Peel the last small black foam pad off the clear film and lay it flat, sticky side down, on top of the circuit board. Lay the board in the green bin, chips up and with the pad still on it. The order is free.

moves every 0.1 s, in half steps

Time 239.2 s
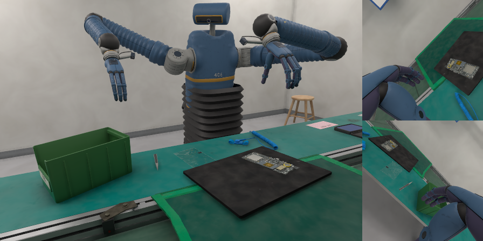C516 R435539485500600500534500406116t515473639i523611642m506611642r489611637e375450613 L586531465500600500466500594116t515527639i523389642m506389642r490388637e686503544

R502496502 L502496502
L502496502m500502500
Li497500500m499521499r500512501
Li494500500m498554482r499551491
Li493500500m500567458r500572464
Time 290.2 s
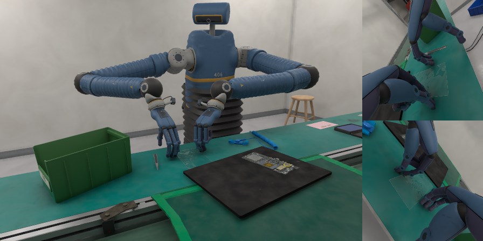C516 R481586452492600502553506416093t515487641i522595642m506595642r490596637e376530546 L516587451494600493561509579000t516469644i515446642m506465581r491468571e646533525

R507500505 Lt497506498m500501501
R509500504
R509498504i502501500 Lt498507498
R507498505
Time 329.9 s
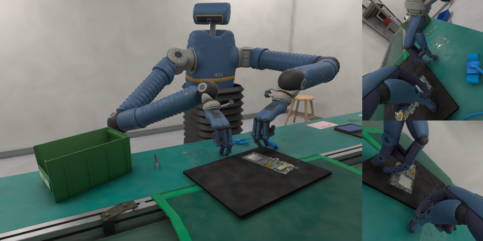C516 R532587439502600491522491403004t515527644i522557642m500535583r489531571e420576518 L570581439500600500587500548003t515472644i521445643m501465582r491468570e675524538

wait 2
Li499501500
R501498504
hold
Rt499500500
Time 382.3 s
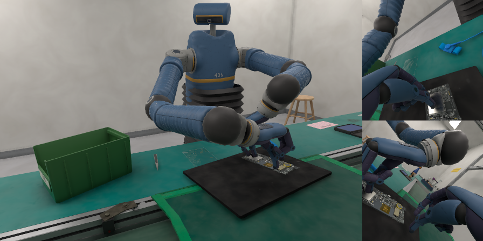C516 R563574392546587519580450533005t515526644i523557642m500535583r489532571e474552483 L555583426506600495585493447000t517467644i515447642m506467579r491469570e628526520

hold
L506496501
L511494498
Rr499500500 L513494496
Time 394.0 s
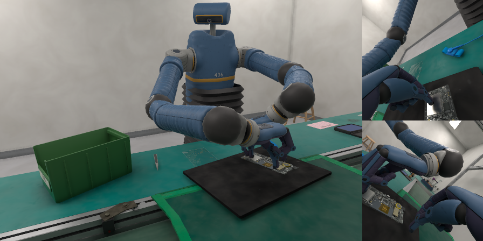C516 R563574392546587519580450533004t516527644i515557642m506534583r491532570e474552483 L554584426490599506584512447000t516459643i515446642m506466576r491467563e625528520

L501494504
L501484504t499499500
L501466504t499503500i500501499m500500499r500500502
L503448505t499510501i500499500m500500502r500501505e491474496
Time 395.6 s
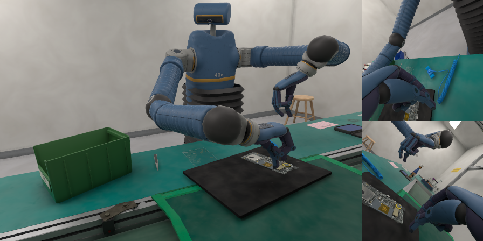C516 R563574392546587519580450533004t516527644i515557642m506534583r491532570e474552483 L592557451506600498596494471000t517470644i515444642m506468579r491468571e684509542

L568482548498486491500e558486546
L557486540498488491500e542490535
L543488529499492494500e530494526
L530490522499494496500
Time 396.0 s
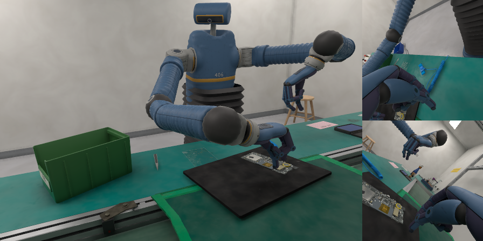C516 R563574392546587519580450533004t516527644i515557642m506534583r491532570e474552483 L607554460513599497597487482000t517470644i515444642m506468579r491468571e695505552

L518494514
Rt499500499 L507494505500500500500
hold
hold
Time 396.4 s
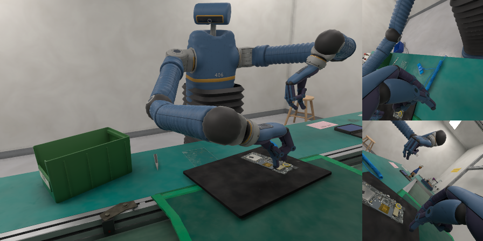C516 R563574392546587519580450533001t516529644i515557642m506535583r491532570e474552483 L610554462513599497598486483000t517470644i515444642m506468579r491468571e697505554

hold
hold
L500496502
Rt499497500
R502496502
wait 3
Rt499498500i500503501m500500501
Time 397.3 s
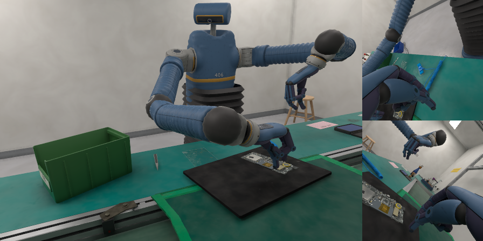C516 R563574392546587519580450533003t516527644i515557642m506534583r491532570e474552483 L609554462513599497598486483000t517470644i515444642m506468579r491468571e697505554

Rt499487501i500516503m500502509r500499506
Rt499470501i501530504m498513538r499502528
Rt500459497i504539501m498554557r497531558
Rt500464495i507535497m499565546r498572557
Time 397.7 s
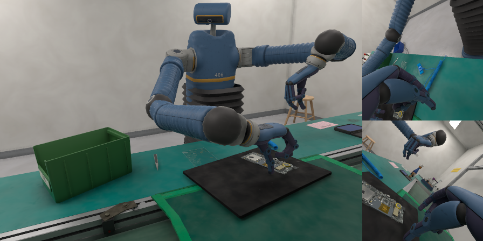C516 R563574392546587519580450533054t515499645i517587646m504551624r490535604e474552483 L609554462513599497598486483000t517470644i515444642m506468579r491468571e697505554

Rt500474493i506524496m502550519r498573534
Rm502528502r501546507
Rm501515499r501518499
Rt500498499r501506499
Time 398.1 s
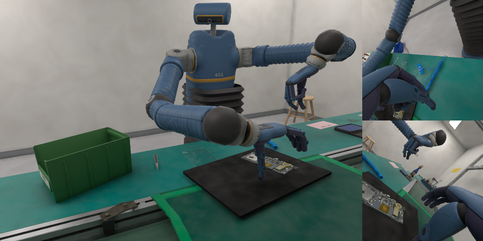C516 R563574392546587519580450533116t515474639i522611642m506605644r489607638e474552483 L609554462513599497598486483000t517470644i515444642m506468579r491468571e697505554

R501494504t500507502i501499500m500500499r500499499
R502488511499502504500t500508502i501495500m500495499r500496500
R504484519496504511500i500495500r500495500
R508476534494508519500i500496500m500495500r500495500 L500496502
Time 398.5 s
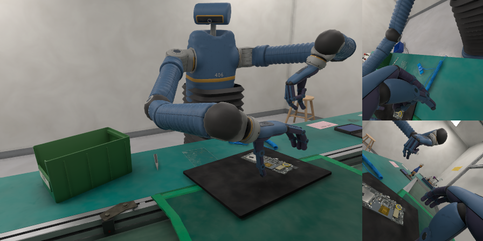C516 R563573394543589517583454532110t515482641i523606642m506606642r490607638e471553483 L609554462513599497598486483000t517470644i515444642m506468579r491468571e697505554

R512472545493510525500i500495500m500495500r500495500
R513474549490510529500
R514480552490510529500t500504501i500499500m501500500r500498500e465482501
R514486552491510527500t499500500i500499500m500499500
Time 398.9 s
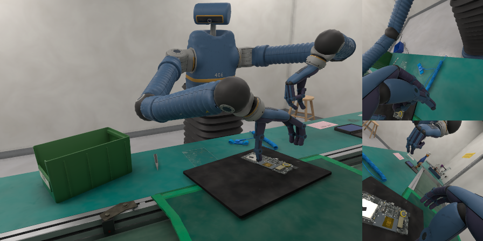C516 R565569403525597508592474528104t515483641i523602642m506602642r490602638e461551485 L609554462513599497598486483000t517470644i515444642m506468579r491468571e697505553

R514490552493510527500t500499500m500499500 L502498502
R513494547493508525500
R511496539494506521500
R508498530495504515500
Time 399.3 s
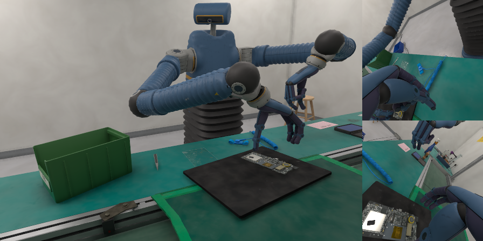C516 R566569412507600502597493523104t515482641i523601642m506601642r490602637e456547485 L609554462513599497598486483000t517470644i515444642m506468579r491468571e697505553

R506496522496504509500
R504496513499502506500
hold
hold
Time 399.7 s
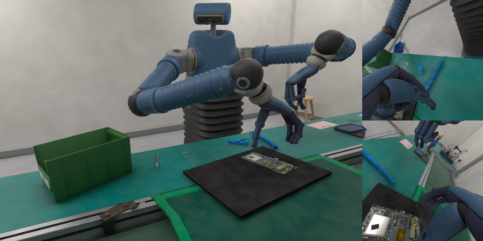C516 R567569415501600500598499521104t515482641i523601642m506601642r490602637e456546485 L609554462513599497598486483000t517470644i515444642m506468579r491468571e697505553

hold
R502516502t500503500i500497500m500497500r500497500
R502538502t500502500i500499500m500499500r500496500
R502548502t500507501i500496500m500498500
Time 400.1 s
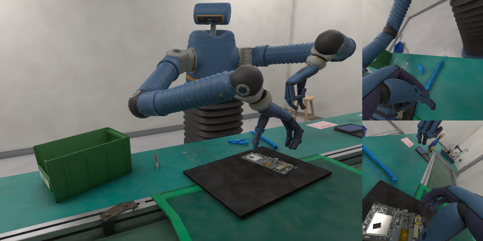C516 R567573415501600500598498521100t515484641i523600642m506599642r490599637e456548486 L609554462513599497598486483000t517470644i515444642m506468579r491468571e697505553

R502544502t500502500i500498500m500498500
R502538502t500504501i500498500
R502530502t500509501i500495500m500496500
R502522502t500498499i500499500m500499500
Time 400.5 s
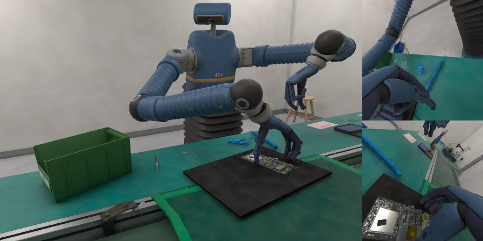C516 R567583415502600501598498521088t515492643i523595642m506596642r490598637e456553487 L609554462513599497598486483000t517470644i515444642m506468579r491468571e697505553

R502516502e506506501
hold
R500498502t500498500
hold
Rt500503503i500497500m500496501r500496500
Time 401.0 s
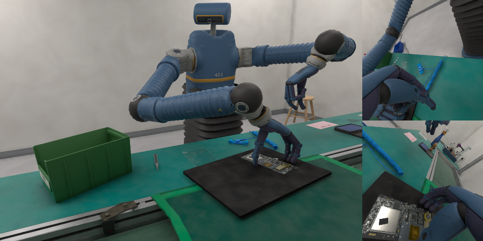C516 R567585415502600500598498521096t515486641i523596642m506597642r490598637e455553487 L609554462513599497598486483000t517470644i515444642m506468579r491468571e697505553

R502498502500500500500t500505500i500495500m500495500r500495500
Rt500503501r500495500
Rt500506501i500499500m500499500
Rt500511504i500496500m500499500
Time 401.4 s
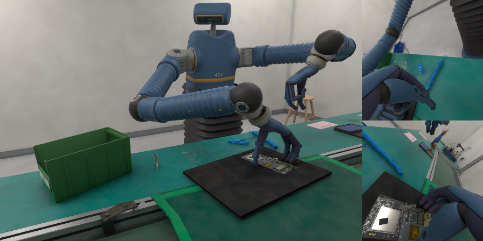C516 R567585415501600500598499521090t515487642i523592642m506592642r490592637e455553487 L609554462513599497598486483000t517470644i515444642m506468579r491468571e697505553

Rt500517504i499493500m500497500
Rt500520504i499492500m500496500
Rt500517501m500496500
Rt500499497i501506500m500502500
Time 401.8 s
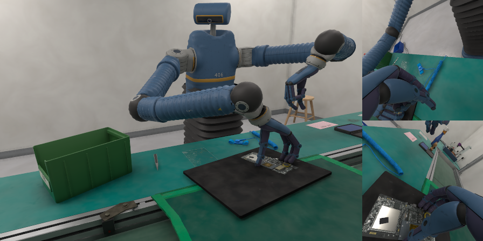C516 R566585414501600500598499521076t515496644i522584642m506590642r490592637e455553487 L609554462513599497598486483000t517470644i515444642m506468579r491468571e697505553

L502496502
Rt500494496
hold
Rt500497498m500503501
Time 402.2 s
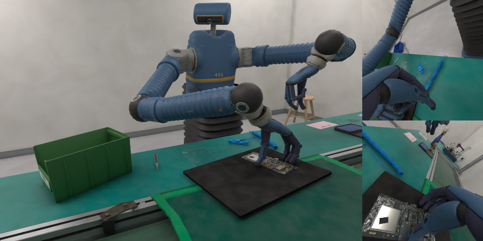C516 R567585415502600500598498521082t515493641i523591642m506590642r490592637e455553487 L610554462513599497598486483000t517470644i515444642m506468579r491468571e697505553

R497498504500504500500
R495498507500512500500t500496498
R490498508500520500500t500495498m500503501
R484498509500530500500
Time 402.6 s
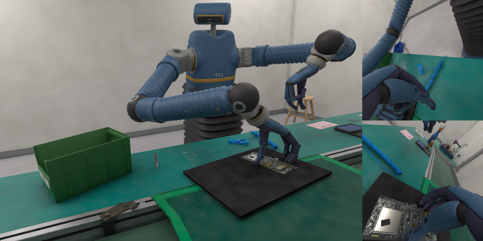C516 R566585415502600500599498513085t515492641i523591642m506594642r490592637e452554488 L609554462513599497598486483000t517470644i515444642m506468579r491468571e697505553

R480498510500536500500t500498499
R481500513500536500500t499500500m500497500
R482500511500536502500
R480498510500538502500m500495500e465496513
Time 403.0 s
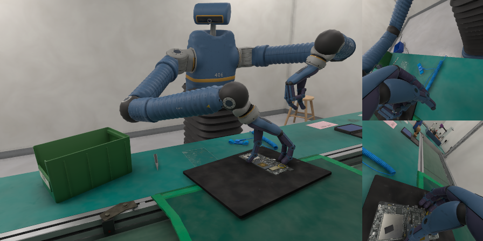C516 R562585417503600500599497487087t514491641i523591642m506595642r490592637e443554492 L609554462513599497598486483000t517470644i515444642m506468579r491468571e697505553

R480500510500538500500t501500501m500495500e465496513
R480500510500538500500
R481498513502536500500m500496500
R479498512502536502500t501501500
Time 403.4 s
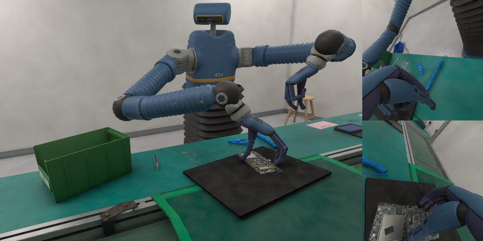C516 R558585419503600499593497464086t515491641i523591642m506592642r490592637e435553495 L609554462513599497598486483000t517470644i515444642m506468579r491468571e697505553

R482500511500538502500
R482500511500538502500m499497500
R482500511500538500500
R482500511500538500500t500501500
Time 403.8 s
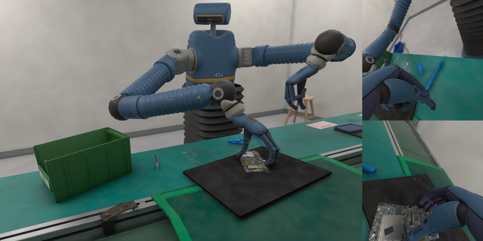C516 R554585421502600498578497437086t515491641i523591642m506591642r490592637e430553498 L609554462513599497598486483000t517470644i515444642m506468579r491468571e697505553

R480498510502538502500
R480498510502538502500t500502500
R480500510500538502500
R481500513500536500500t500501500e495502503
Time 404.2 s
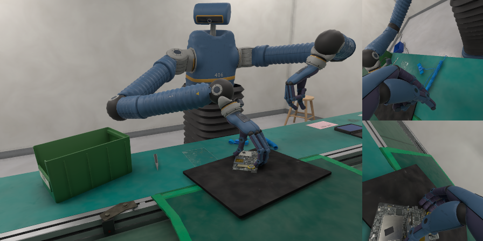C516 R550585422502600498560497420084t515492641i523592642m506591642r490592637e428554500 L609554462513599497598486483000t517470644i515444642m506468579r491468571e697505553

R481500513502536500500t500499500
R481500513502538502500
R480500510502538502500t501499500
R480500510500538502500m499499501
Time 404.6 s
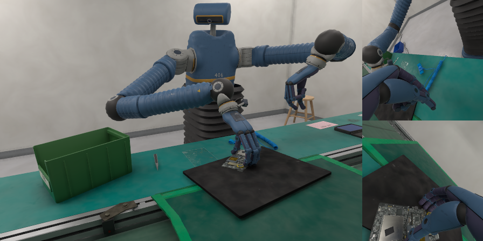C516 R545585424502600498534498406085t515491641i524592642m506590642r490592637e427555501 L609554462513599497598486483000t517470644i515444642m506468579r491468571e697505553

R480500510500538502500i499499500
R481500513502538500500
R484500511502534500500m499500500
R486500508502526502500
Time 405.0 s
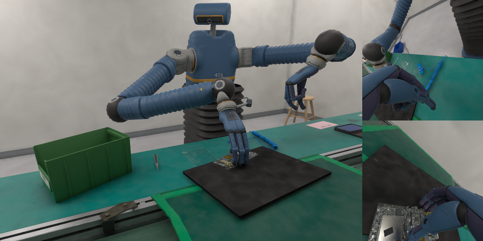C516 R542585426502600497510497401085t515491641i523591642m506591642r490592637e427557501 L609554462513599497598486483000t517470644i515444642m506468579r491468571e697505553

R493500507502516502500
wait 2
Rt500501501m500500501
hold
R500500502502504500500
